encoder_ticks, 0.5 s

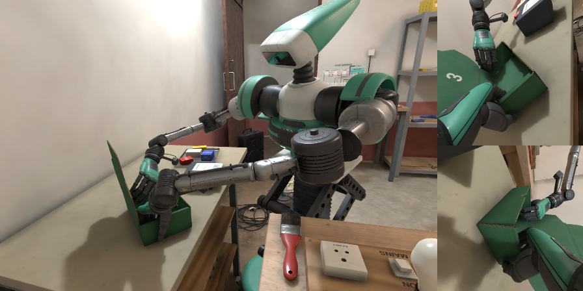R joints 26 65 -22 102 92 -41 -92, 578 -303 39, 69 -8 -72, 11 99 -1, 20, tips 16 31 123, 21 68 125, 4 64 125, -12 61 122, -27 62 110. L joints 92 8 -96 53 118 -52 -67, 595 -87 18, 13 -3 -99, 12 99 -1, 5, tips 14 -36 124, 20 -56 124, 4 -56 125, -13 -56 122, -27 -56 109. Torso joints 192. Base. Camera 781 479 456, -56 -77 -31, -80 60 -6
2349,2785,1793,3205,3094,1586,1006,20,16,31,123,21,68,125,4,64,125,-12,61,122,-27,62,110,3094,2137,956,2655,3388,1454,1291,5,14,-36,124,20,-56,124,4,-56,125,-13,-56,122,-27,-56,109,192,0,0,2048

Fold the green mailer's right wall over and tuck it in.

2214,2807,1850,3250,3145,1767,848,1,16,42,120,21,56,123,4,55,123,-12,57,121,-27,59,109,3089,2133,949,2650,3382,1458,1292,0,16,-50,120,20,-52,123,4,-54,124,-12,-54,121,-27,-56,109,192,0,0,2048
